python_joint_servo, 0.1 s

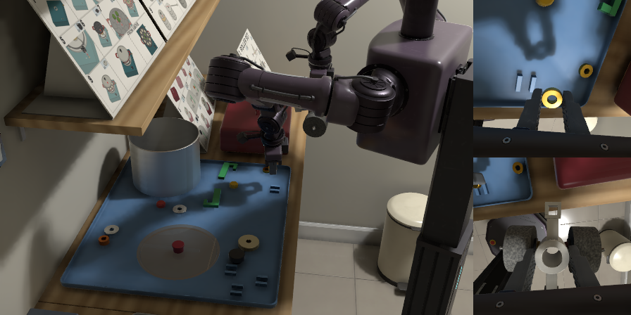R joints 133 46 -128 132 -67 17 -32, 368 -184 225, 1 0 -100, 37 -93 0, 41. L joints 98 23 -124 111 -40 -9 26, 411 -2 76, 12 -30 -95, 52 -80 32, 25. Torso joints 827. Base. Camera -269 1296 1008, 45 -72 -52, -85 -53 1
right.servo_j([2.313, 0.800, -2.238, 2.304, -1.167, 0.293, -0.550])
right.gripper.move(0.041)
left.servo_j([1.715, 0.400, -2.165, 1.943, -0.704, -0.158, 0.446])
left.gripper.move(0.025)
torso.move(0.827)
base.move(0.000, 0.000, 0.000)

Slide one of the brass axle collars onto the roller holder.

right.servo_j([2.286, 0.752, -2.208, 2.276, -1.133, 0.287, -0.523])
right.gripper.move(0.031)
left.servo_j([1.689, 0.622, -2.197, 2.056, -0.521, -0.227, 0.006])
left.gripper.move(0.000)
